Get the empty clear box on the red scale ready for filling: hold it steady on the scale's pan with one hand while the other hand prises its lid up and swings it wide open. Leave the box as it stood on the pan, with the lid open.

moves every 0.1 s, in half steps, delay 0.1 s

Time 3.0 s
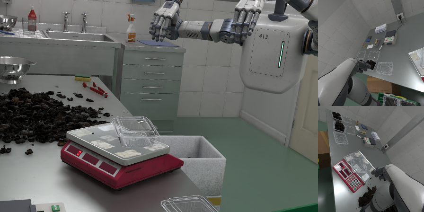C515 R512547682500600499456499410096t515488623i521606624m504606625r487607622l472604602e520545754 L564530593500600500544500590096t515512623i521394624m504394625r487393622l472396602e637513619

hold
Rt507504501i500503499m500501500
Rt537527501i501509496m500509499r500504499
Rt557557487i503525486m500522495r499513495l497504497
Rt549581466i505530479m500538483r497528485l494509493
Rt509586453i504527478m500534480r496530480l490516486
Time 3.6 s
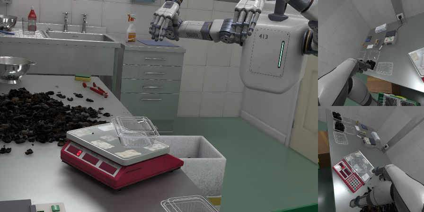C515 R512547682500600499456499410081t565527618i523622616m504624622r487616618l470606602e520545754 L564530593500600500544500590096t515512623i521394624m504394625r487393622l472396602e637513619

Rt485559465i503515485m501521484l491516485
Rt479529484i501505495m501508492r498509492l495507493
Rt488509497i501503497m500501499l498502497
Rt496496507i501494505m500470519r500488510l499498501
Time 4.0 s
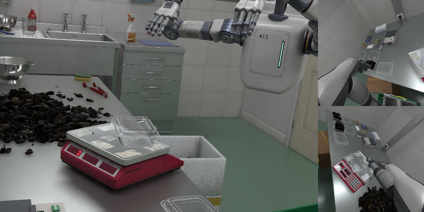C515 R512547682500600499456499410031t563599577i526639602m505652604r483642600l462619590e520545754 L564530593500600500544500590096t515512623i521394624m504394625r487393622l472396602e637513619

Rt491489513i502483513m500415516r503439521l502475513
Rt484483515i502475517m501395473r506402492l511434504
Rt476483511m501427444r506416449l516424470
Ri501490505r503460440l511452450
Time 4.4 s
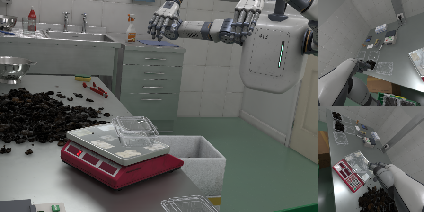C515 R512547682500600500456499410000t550590590i528623615m505565616r487577619l467585606e520545754 L564531593500600500544500590096t515512623i521394624m504394625r487393622l472396602e637513619

Rt491493502i500494503
Rt498497500i500496502m500500493l502501485
Rm500501494l501501495
Rl501500498 Lt507496501i500497499m500499500
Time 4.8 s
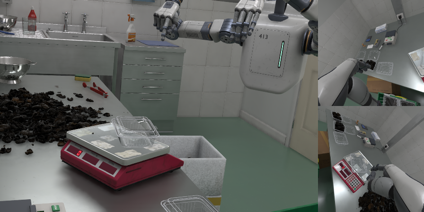C515 R512547682500600499456499410000t533579595i529611621m505540567r490537559l478537556e520545754 L564530593500600500544500590096t515512623i521394624m504394625r487393622l472396602e637513619

Rl500500499 Lt537474501i501491496m500491499r500496499
Lt557443487i503475486m500478495r498487495l497496497
Lt549419467i505470479m500462483r496472485l494491493
Lt509414453i504473478m500465480r496470480l490484486
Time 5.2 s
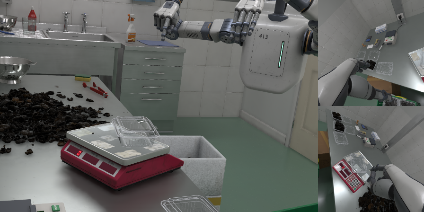C515 R512547682500600499456499410000t533578595i529610621m505541564r490537559l478537554e520545754 L564531593500600500544500590088t554487623i522384620m504383624r487388620l471395602e637513619

Lt485441465i503485485m500479484l491484485
Lt480470482m501492492r499490491l494490489
Lt490491495m501497497r499495495
Lt492496499m500497496l499497496
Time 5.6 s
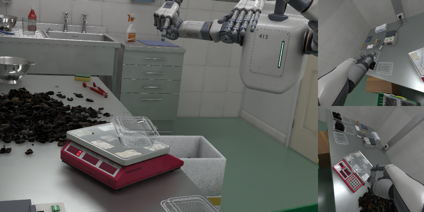C515 R512547682500600499456499410000t533578595i529610621m505541564r490537559l478537554e520545754 L564530593500600500544500590030t561400576i526360602m504349606r483356599l461380589e637513619

R504514489499502502500 L496526514498506503500m500497496l499497497
R512536472496504502500 L491564534495516509500m500500499
R516550461495506504500 L488590547493522512500t499499499l499498497
R518552457493506503500e502510497 L489594549493524512500l500498497
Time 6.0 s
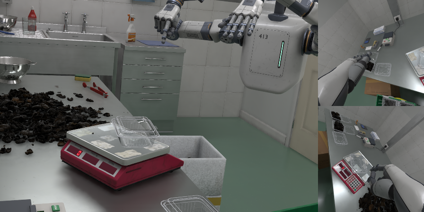C515 R514552678499600498455498411000t533578595i529610621m505541564r490537559l478537554e521546755 L563539598496600498551504586029t555397576i526360601m504347602r482355597l460378586e642522614

R518554457493506503500e499514495 L488596551493526512500l500500499
R516552461493506503500 L486594547495524513500
R516552461493506503500 L485596545495524513500
R515554460493506503500e494498490 L485598545492526514500i500497496e523562497
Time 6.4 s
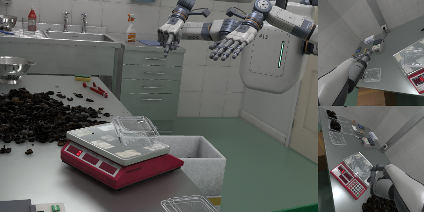C515 R517564669496600494450493413000t533578595i529610621m505541564r490537559l478537554e521547754 L560560608485599494565515575028t555396575i526360601m504347602r482355597l460377585e648537610

R515554460495506504500e490498485 L484596542492526514500e521560496
R515554460494506506500e488492481 L483598541492526514500e518564501
R513556463492506505500 L480598537494526515500
R510556464493508503500 L480598534494526515500
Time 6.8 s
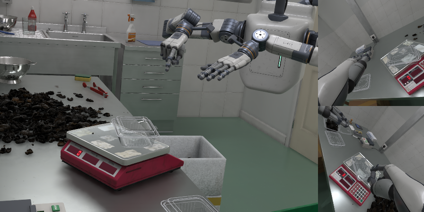C515 R520574661493599491447489416000t533578595i529610622m505541564r490537559l478537554e519546751 L556579616474596491574526562028t555396575i526360601m504347602r482355597l460378585e651547610

R510558464493508503500 L477602531492528514500
R508558463493506503500 L476602525491528515500
R506560466493506503500e479456446 L474598520490528517500e511566525
R504562470492508505500e479444429 L472600516490530517500e504562528
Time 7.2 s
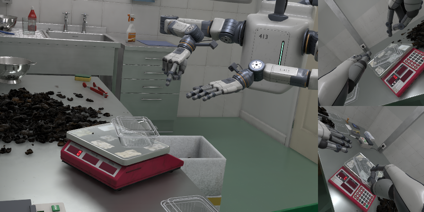C515 R522587653490599487443484419000t533578595i529610622m505541564r490537559l478537554e514539743 L550600623462592492582537543028t555396575i526360601m505347602r482355597l460378585e654563614

R499560474492510505500e483440415 L469602509490532517500e497564536
R498566476495508504500e487454404 L467600501491532518500e490570545
R494564478492508505500e494474405 L466592494491530518500e481570552
R493560484493508503500e499490416 L467584485490528517500
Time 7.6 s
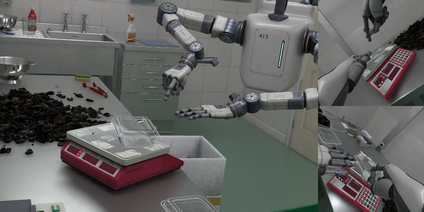C515 R522603646485597483439477424000t533578595i529610622m505541564r490537559l478537554e511527720 L542625625448585497584552517028t555396575i526360601m505347602r482355597l460378585e652581625

R494552487493506503500e501504431 L469572482491524515500
R492544490493506503500e505504438 L475558480493520512500
R493530496e508492447 L481536484495514509500
R497512498 L492514493497506505500
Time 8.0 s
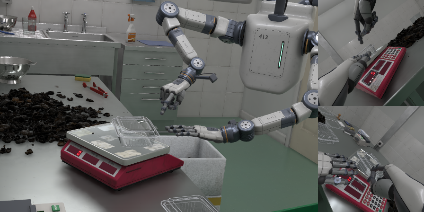C515 R520614643482596479436473428000t533578595i529610622m505541564r490537559l478537554e512526706 L536639622440580501580560499028t555396575i526360601m505347602r482355597l460378585e641588635

hold
hold
L499500497
hold
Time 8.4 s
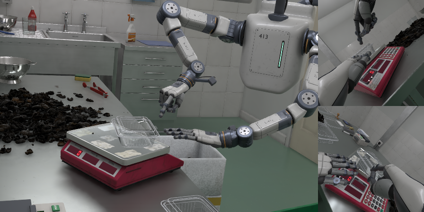C515 R520614643482596479436473428000t533578595i529610622m505541564r490537559l478537554e512526705 L535640622438579502579562497028t555396575i526360601m505347602r482355597l460378585e641588635

hold
R480512483500502500500e508490470 L476502497500502500500
R466524468500504500500e521484438 L456504495
R471528471e530478422 L455502497
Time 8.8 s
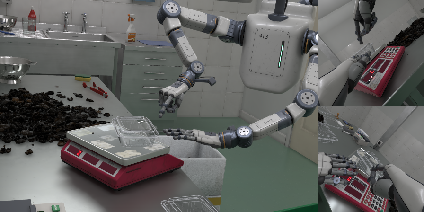C515 R517616641482596479436472429000t533578595i529610622m505541564r490537559l478537554e514524698 L532640621438579502579562497028t555396575i526360601m505347602r482355597l460378585e633587638

R484522484e535478425 L472500497
R493512491e528484445 L484494500
R498506496e520490466 L493494500
R498504499e511496481 L496492500
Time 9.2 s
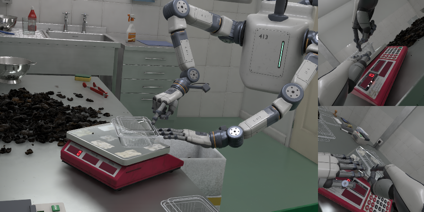C515 R514620637482596480435473429000t533578595i529610621m505541564r490537559l478537554e519521688 L526640621438579503579562497028t555396575i526360601m505347602r482355597l460378585e627584640

L500490500
L500486500
Ri500499500 L500488500m500500501
R498502499 L498486499m500498499
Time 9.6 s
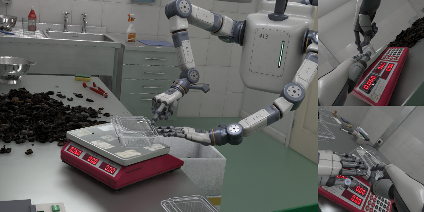C515 R514620637482596479435472429000t533578595i529611621m505541564r490537559l478537554e520520685 L526638621439579502579561497027t555396575i526360601m504348603r482355597l460378585e628584639

Ri500498500 L498486499m500498497
R497502501i500497501 L500488500m500499499
R496502500 L503490499m500496495
R496500500 L503494499m500497496
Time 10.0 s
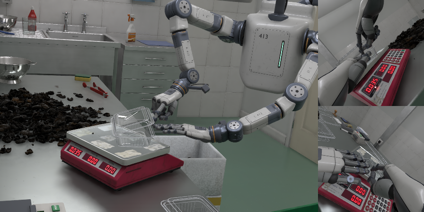C515 R514621637482596480435473429000t533578595i529610621m505541564r490537559l478537554e520520686 L526635621439579502579561497027t555396575i526360601m504349605r482355597l460378585e631584636

L500498500m500497496
Ri499500500
Lm500498498
hold
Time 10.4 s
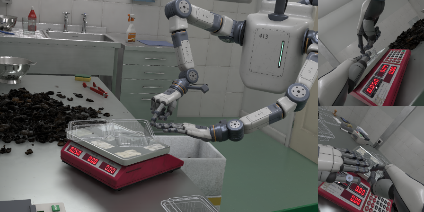C515 R513621637482596480435473429000t533578595i529609621m505541564r490537559l478537554e520520686 L526635621438579502579562497028t555396575i526360601m504348604r482355597l460378585e631584636

R504478505e496484519 L518494490m500498497
R510446515e487466553 L541486473m500498497
R518430529e482462578 L553476466m500500499
R524434538e481470586 L553470469m500501501
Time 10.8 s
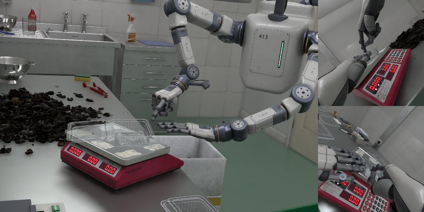C515 R515613639482596480435473429000t533578595i528609621m505541564r490537559l478537554e518515696 L532633617438579502579562497029t555396575i526360601m504345600r482355597l460378585e640583630

R526442543e489474577 L548462470
R529444550e501468568 L544458473
R521464536 L529468482
R508486514 L511488493
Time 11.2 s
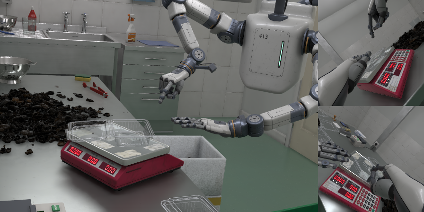C515 R520601648481596480435472429000t533578595i528609621m505541564r490537559l478537554e517510708 L541625611438579502579562497028t555396575i526360601m504347602r482355597l460378585e650579624

hold
hold
hold
hold
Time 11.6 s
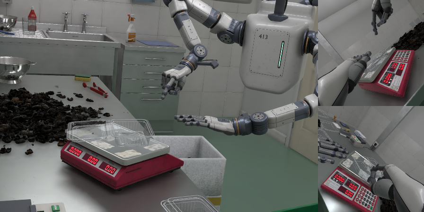C515 R521599650481596480435473429000t533578595i528609621m505541564r490537559l478537554e517508710 L542624610438579502579562497028t555396575i526359601m504347602r482355597l460378585e651578622

hold
L500500500
hold
hold
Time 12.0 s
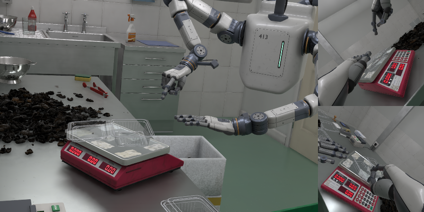C515 R521599650481596480435473429000t533578595i528609621m505541564r490537559l478537554e517508710 L542624610438579502579562497028t555396575i526359601m504347602r482355597l460378585e651578622

hold
hold
hold
hold
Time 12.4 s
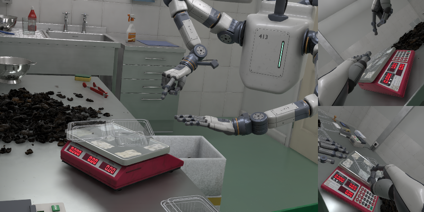C515 R521599650481596480435473429000t533578595i528609621m505541564r490537559l478537554e517508710 L542624610438579502579562497028t555396575i526359601m504347602r482355597l460378585e651578622

hold
Li500497496
done
